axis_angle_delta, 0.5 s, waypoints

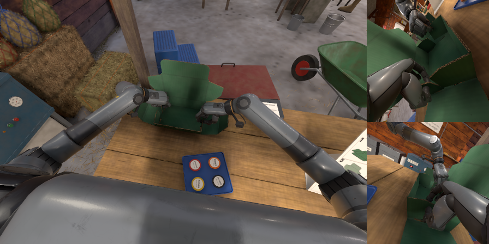R 471 -24 60, -14 32 -94, 22 93 29, 0, tips 18 37 106, 24 52 109, 6 45 63, -13 42 57. L 548 181 43, 35 -2 -94, -26 96 -12, 0, tips 14 -36 107, 24 -49 108, 6 -46 62, -14 -43 57. Base. Head 9 59. Camera 114 10 635, 51 8 -86, 15 -99 0

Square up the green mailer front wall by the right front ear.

right position: 2.1 0.0 -2.0; rotation: 0.87 -0.40 0.30 8.8; gripper: 0.0; thumb: 0.3 1.8 -1.0; index: -0.1 -1.8 -1.3; middle: 0.0 -0.1 0.1; ring: 0.0 0.0 0.0
left position: 0.1 0.1 -1.0; rotation: 0.01 1.00 -0.02 0.9; thumb: 0.7 -1.9 -1.1; index: -0.1 1.7 -1.3; middle: 0.0 0.1 0.2; ring: 0.0 0.0 0.0
base: 0.0 0.0 0.0
